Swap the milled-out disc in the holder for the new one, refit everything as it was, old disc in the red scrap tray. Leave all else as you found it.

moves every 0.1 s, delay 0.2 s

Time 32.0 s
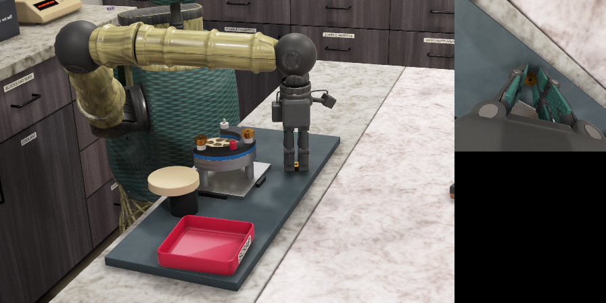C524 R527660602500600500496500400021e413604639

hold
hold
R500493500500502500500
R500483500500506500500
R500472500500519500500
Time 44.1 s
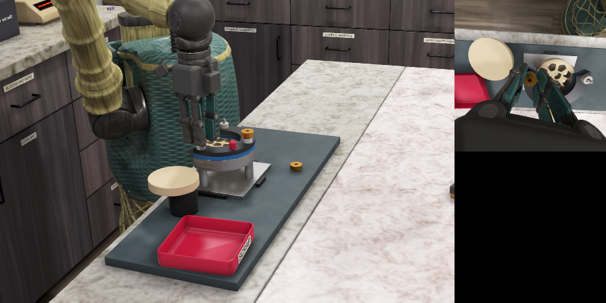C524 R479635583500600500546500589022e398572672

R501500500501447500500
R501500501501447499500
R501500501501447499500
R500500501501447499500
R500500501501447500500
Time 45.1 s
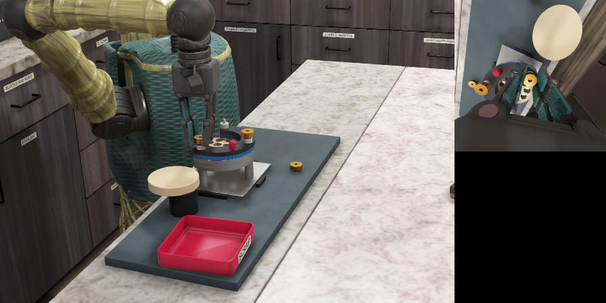C524 R479635583500600499400500506022e381591652

R499500502501447500500
R499500502501447501500
R499500502501448501500
R499500501501447501500
R499500501501447500500
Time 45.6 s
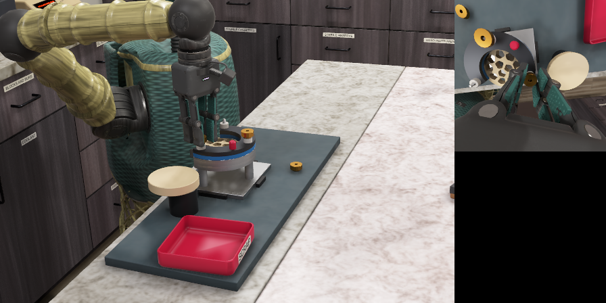C524 R479635583500600499434500425022e378599646

R499500501501447500500
R499500501500447500500
R499500501501448500500
R499500500501447500500
R499500500500447500500
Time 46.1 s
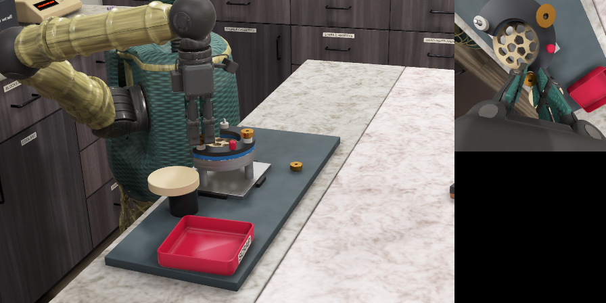C524 R479635583500600499528499404022e377607640

R499500500500447500500
R499500500500447500500
R499500500500448500500
R499500499500448500500
R499500499500447500500
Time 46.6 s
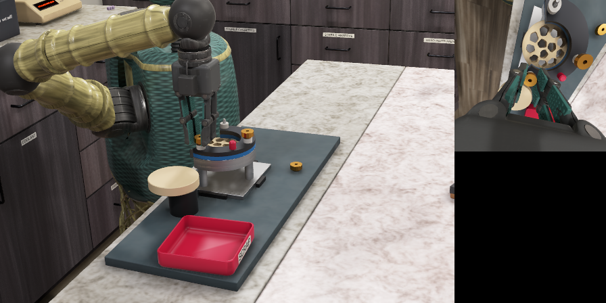C524 R479635583500600500596500472022e376615635

R500500499500447500500
R500500500500447500500
R500500500500449500500
R500500500500466500500
R500500500500486500500
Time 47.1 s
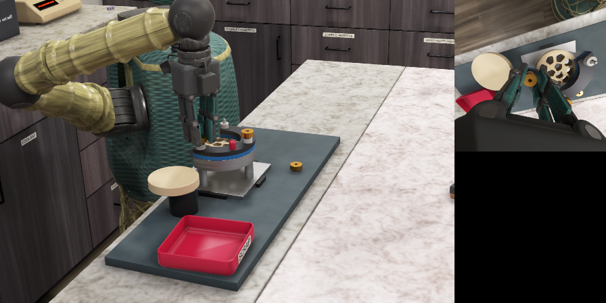C524 R479635583500600500576500565022e377621631

hold
hold
R501500500500501500511
hold
hold
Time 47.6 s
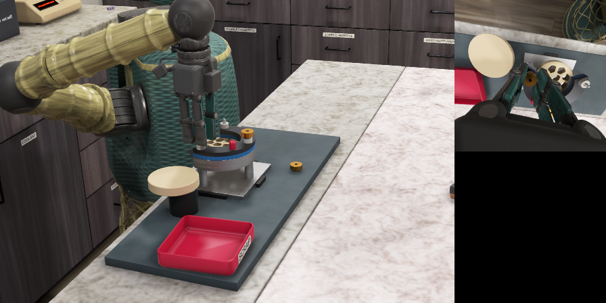C524 R478635583500600500552500586022e377623630

hold
R500500501500501500500
R500500500500518500500
R500500500500539500500
R501499501500550500500
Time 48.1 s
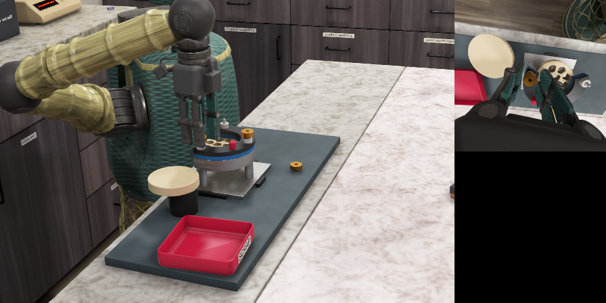C524 R478635583500600500556500583033e377623630

R501499501500552500500
R500499500500553500500
R499499500500553500500e499490506
R500500501500553500500
R501500500500552500500
